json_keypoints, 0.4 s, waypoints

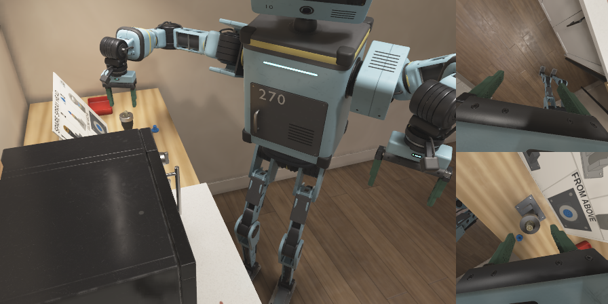R 242 -576 1046, 0 0 -100, 47 -88 0, 73. L 401 381 1200, -1 0 -100, 0 -100 0, 110. Base. Camera 1087 319 1710, -71 -37 -60, -49 87 4
{"right": {"points": [242.0, -576.6, 1166.1, 220.4, -534.9, 1046.3, 263.7, -617.2, 1046.0]}, "left": {"points": [402.0, 380.3, 1319.7, 400.8, 315.8, 1199.5, 401.3, 445.8, 1200.0]}, "base": [0.0, 0.0, 0.000]}

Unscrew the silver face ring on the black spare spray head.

{"right": {"points": [242.4, -572.5, 1154.2, 220.9, -531.3, 1034.2, 263.9, -613.7, 1034.2]}, "base": [-0.1, -0.2, 0.000]}
